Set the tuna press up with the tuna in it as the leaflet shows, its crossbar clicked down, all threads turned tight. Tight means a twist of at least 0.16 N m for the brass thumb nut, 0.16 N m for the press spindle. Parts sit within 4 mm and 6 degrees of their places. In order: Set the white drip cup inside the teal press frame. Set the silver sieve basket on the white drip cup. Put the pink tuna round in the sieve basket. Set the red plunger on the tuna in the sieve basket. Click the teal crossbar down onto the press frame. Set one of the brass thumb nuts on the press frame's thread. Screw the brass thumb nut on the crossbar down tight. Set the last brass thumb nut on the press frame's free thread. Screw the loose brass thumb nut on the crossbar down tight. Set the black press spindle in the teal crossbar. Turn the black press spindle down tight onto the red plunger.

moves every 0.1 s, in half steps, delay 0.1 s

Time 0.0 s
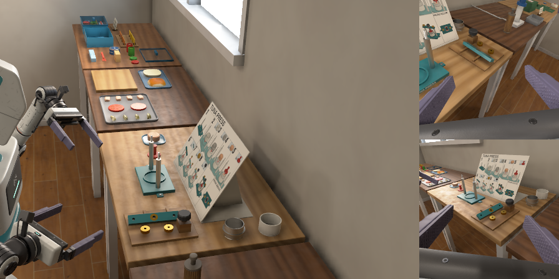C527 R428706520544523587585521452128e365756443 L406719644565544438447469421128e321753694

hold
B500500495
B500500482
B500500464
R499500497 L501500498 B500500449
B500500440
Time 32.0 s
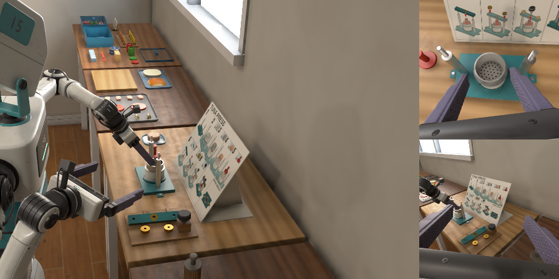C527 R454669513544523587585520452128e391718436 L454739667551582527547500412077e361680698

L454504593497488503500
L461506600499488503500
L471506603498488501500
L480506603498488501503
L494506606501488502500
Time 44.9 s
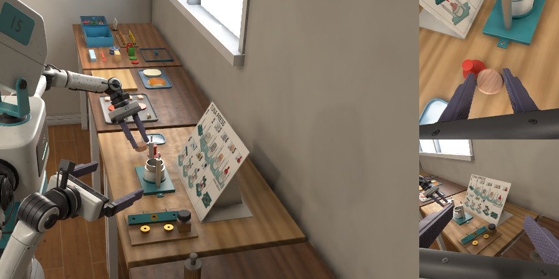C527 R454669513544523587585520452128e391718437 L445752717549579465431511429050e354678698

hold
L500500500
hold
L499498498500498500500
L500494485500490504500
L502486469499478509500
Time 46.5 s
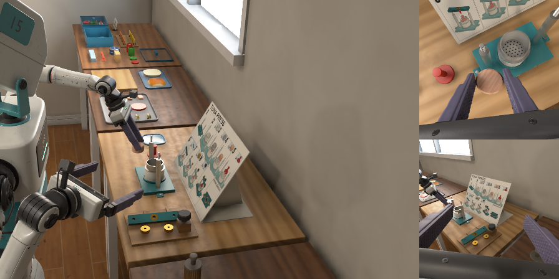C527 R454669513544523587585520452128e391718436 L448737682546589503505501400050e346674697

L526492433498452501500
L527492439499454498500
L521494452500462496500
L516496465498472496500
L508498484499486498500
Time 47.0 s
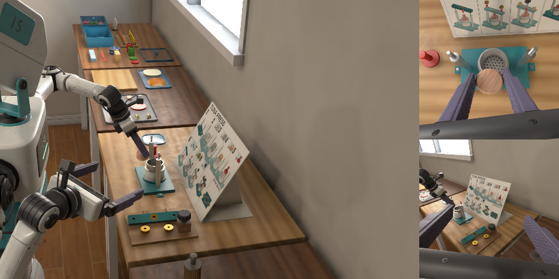C527 R454669513544523587585520452128e391718436 L455735666542588521543500410050e368681698

L502500495500496500500
hold
hold
L520504511
L540508523
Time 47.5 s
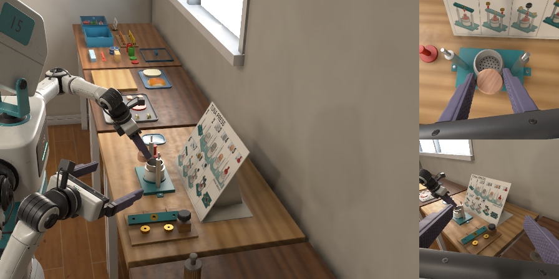C527 R454669513544523587585520452128e391718436 L456735665542588522547500412050e370682698

L545512525
L540514523
L524520512500500500500
L508528503
L500530500
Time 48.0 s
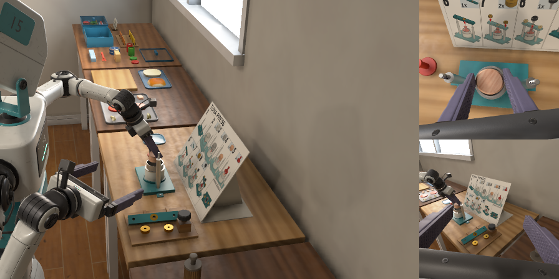C527 R454669513544523587585520452128e391718436 L465740670541588522547500412050e375685697

L500528500e498498501
L500518500
hold
hold
hold
hold
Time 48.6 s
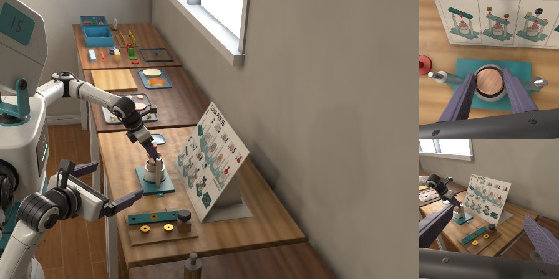C527 R454669513544523587585520452128e391718436 L465745670541588522547500412050e375684697

L500500500500500500511
hold
hold
hold
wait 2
L490480496
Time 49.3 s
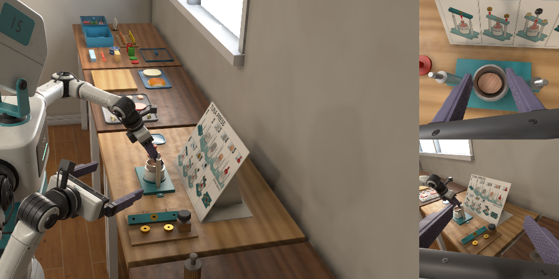C527 R454669513544523587585520452128e391718436 L465745670541588522547500412061e375684697

L478462489
L459458480
L443464478
L438480506500494500500
L441496541500488500500
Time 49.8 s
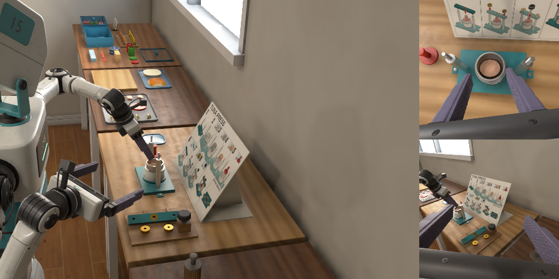C527 R454669513544523587585521452128e391718436 L454735668542588523549500413061e366681698

L454510571502486499500
L464516586502484499503
L469518593502484499500
L475518592501484497500
L499516591501482497500
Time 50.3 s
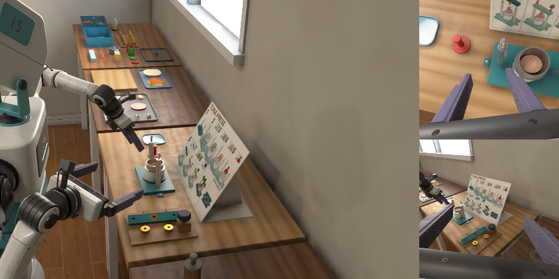C527 R454669513544523587585520452128e391718436 L444739690539587530561500421064e347675697

L525514587502482499500
L544512581502486499500
L548508573501488497500
L537506558503488497500
L525506544504490498500
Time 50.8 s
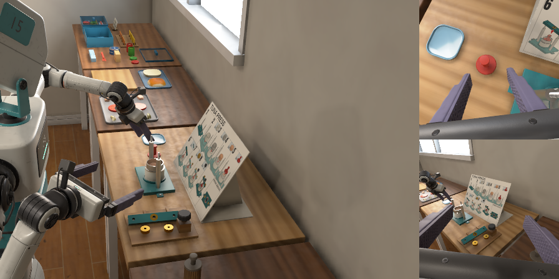C527 R454669513544523587585520452128e391718436 L453742711536586536571500430064e355678698

L514502523
L505500507
hold
hold
L507522506500500500491
L514546514500500500479
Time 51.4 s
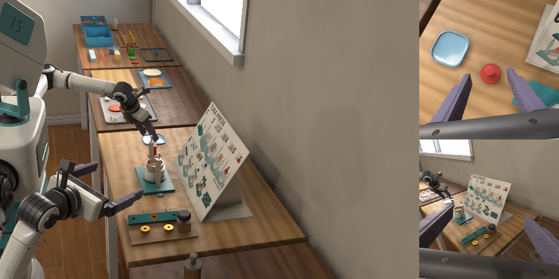C527 R454669513544523587585520452128e391718436 L455744715535586537573500431064e357679698

L518560518
L519560520500500500478
L516550517
L512536513
L508518508
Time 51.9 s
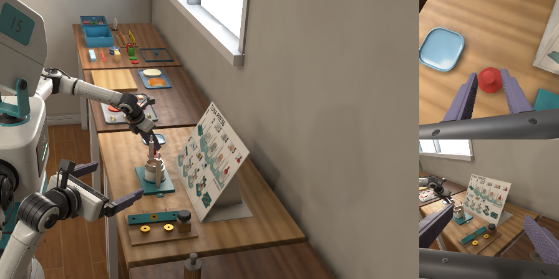C527 R454669513544523587585520452128e391718436 L459758719535586537573500431042e363683698

hold
hold
L500498500500500500478
hold
L500500500
hold
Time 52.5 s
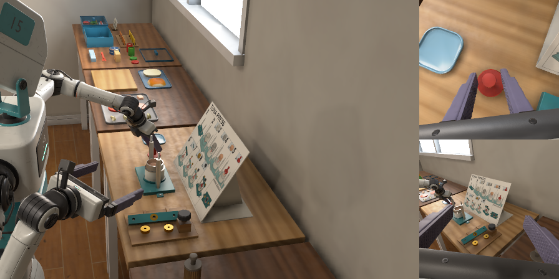C527 R454669513544523587585520452128e391718436 L460759720535586537573500431038e363683698

hold
hold
L500496500
L500482500500500500496
L500464500
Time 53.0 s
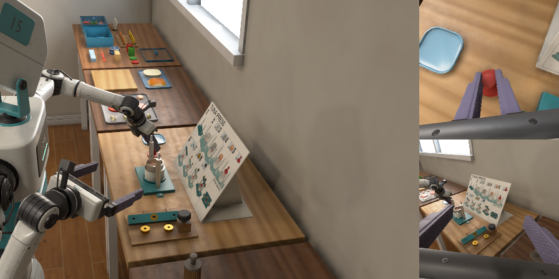C527 R454669513544523587585520452128e391718436 L460758720535586537573500431022e363683698

L500460500
L500466500
L500478500
hold
hold
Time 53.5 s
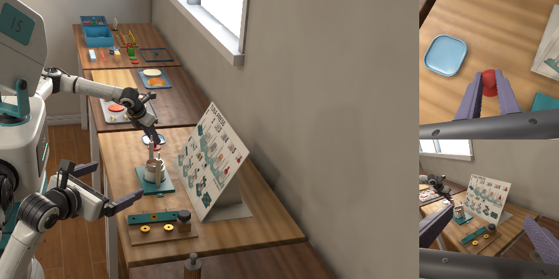C527 R454669513544523587585520452128e391718436 L460750720535586537573500431022e362682698

hold
L489490483500504500500
L477476466500508500500
L470464448500510500500
L464460433498514501500
L462462423498514501500
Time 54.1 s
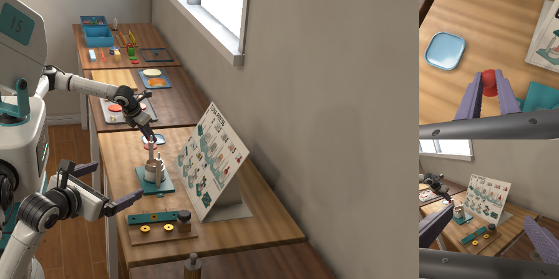C527 R454669513544523587585520452128e391718436 L455745711537586535568500427022e354678698

L464466418500514500500
L469470413500516500500
L476472410498516501500
L495476409498514501500
L517480409500514500500
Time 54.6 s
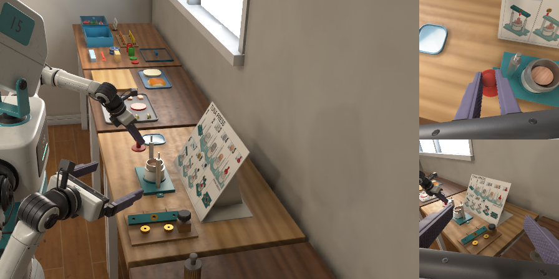C527 R454669513544523587585520452128e391718436 L446736688542586529557500418022e350675697

L533488411500514500500
L538494419498512501500e580524504
L532498437498508501500e567516500
L523498456500506500500e550512497
L512500476e525508498
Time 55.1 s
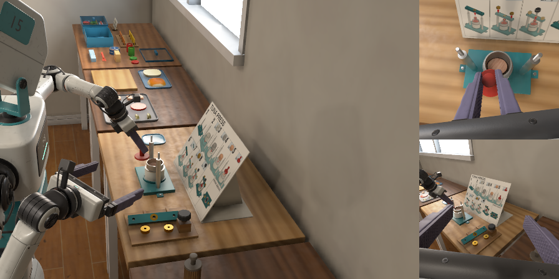C527 R454669513544523587585520452128e391718437 L454734667545586525548500413022e367681698

L505500491499502498500e504498500
Le497500499
hold
L498500501
L503500503
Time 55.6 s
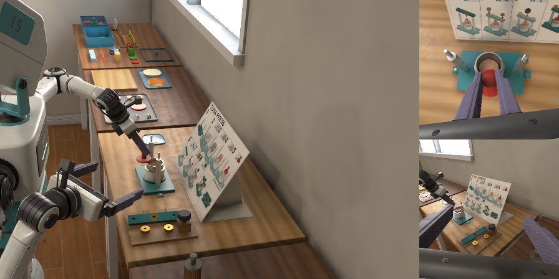C527 R454669513544523587585520452128e391718437 L455733665546586524547500412022e368681698

L520502511
L536506520501500502500
L544512523
L539516521
L522522512
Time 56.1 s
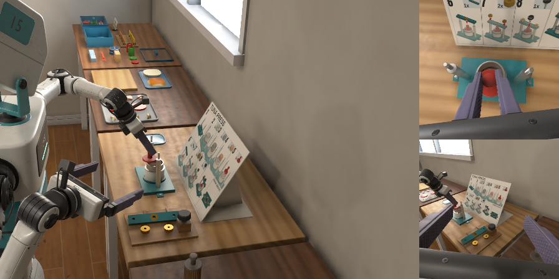C527 R454669513544523587585521452128e391718437 L463735669544586524547500412022e373683697

L509528505
L503528501
L500526500
L500516500
L500506500
